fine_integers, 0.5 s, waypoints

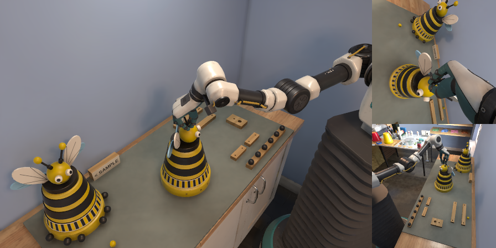R 676 -218 316, -25 -17 -95, 94 -29 -19, 1, tips 15 38 124, 24 51 125, 6 58 125, -11 43 56, -22 42 51. Base. Camera 924 480 928, -25 -73 -63, -94 33 -1
67566,-21806,31612,-24651,-18644,4826,114,1526,3822,12387,2381,5081,12498,611,5790,12472,-1059,4331,5562,-2207,4158,5092,0,0,0

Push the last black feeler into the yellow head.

67705,-21485,31601,-24643,-18638,4837,0,1414,5118,11907,2289,4783,12451,600,4724,12011,-1079,4366,5534,-2163,4154,5093,-3,2,-1
